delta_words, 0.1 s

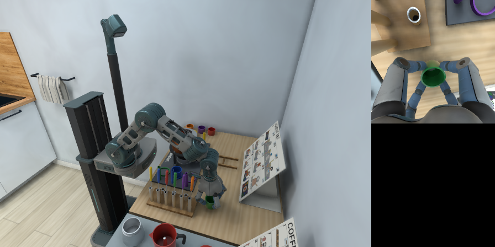R 121 776 646, 10 99 9, 94 -12 32, 51, tips 0 -35 157, 35 0 157, 0 35 157, -35 0 157. Base. Camera 1671, 0 49 87, 100 0 0

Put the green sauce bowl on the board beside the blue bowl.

R left 2 up 34 away 5 close 15t500509496i485500495m500486495r514500495 B500500500
